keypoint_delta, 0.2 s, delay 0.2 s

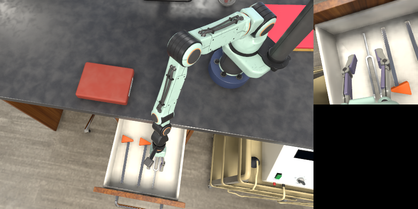R -5 859 90, -11 85 -51, -99 -2 17, 35. Camera 962, 0 93 36, 100 0 0

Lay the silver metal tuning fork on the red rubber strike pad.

R497513496504499498503501498
